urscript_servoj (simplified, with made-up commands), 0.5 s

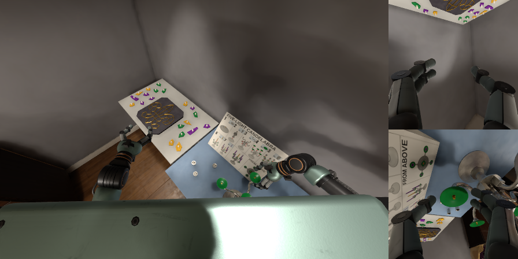R joints -35 55 115 66 -65 -146, 269 -333 977, 0 34 -94, -94 32 12, 67, tips 0 -42 145, 12 42 147, -12 41 146. L joints -36 12 136 0 -24 -90, 451 243 1177, 96 -8 -25, 13 98 17, 68, tips 0 43 146, 12 -41 147, -12 -42 147. Torso joints 935. Base. Camera 120 -3 1683, 54 -1 -84, -2 -100 0
right: servoj([-0.6113, 0.9662, 2.0127, 1.1517, -1.1380, -2.5441])
right: rq_move(120)
right: set_thumb([0.000, -0.042, 0.145])
right: set_index([0.012, 0.042, 0.147])
right: set_middle([-0.012, 0.041, 0.146])
left: servoj([-0.6243, 0.2158, 2.3750, 0.0026, -0.4276, -1.5718])
left: rq_move(118)
left: set_thumb([0.000, 0.043, 0.146])
left: set_index([0.012, -0.041, 0.147])
left: set_middle([-0.012, -0.042, 0.147])
set_torso([0.935])
set_base([0.000, 0.000, 0.0000])

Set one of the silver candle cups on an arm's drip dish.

right: servoj([-0.6651, 1.1330, 2.1029, 1.1948, -1.0675, -2.2287])
right: rq_move(119)
right: set_thumb([0.000, -0.043, 0.145])
right: set_middle([-0.012, 0.042, 0.146])
left: servoj([-0.6249, 0.2163, 2.3755, 0.0019, -0.4275, -1.5708])
left: set_thumb([0.000, 0.044, 0.146])
set_base([0.000, 0.000, -0.0001])
